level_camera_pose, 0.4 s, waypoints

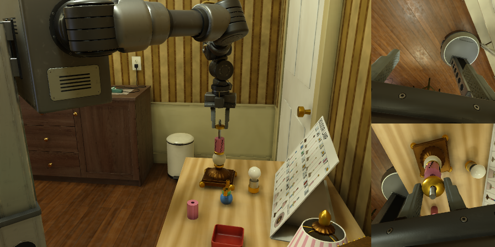R 124 370 1131, 1 100 0, 97 0 -22, 37. L -406 92 1421, 0 100 0, 59 0 -81, 110. Base. Camera 1364, 0 31 95, 100 1 0
R531593533501600500597500478037 L399523605500600500559500419110 B500500500

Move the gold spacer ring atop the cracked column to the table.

R529578530500600500597500478033 L398523605500600500559500419110
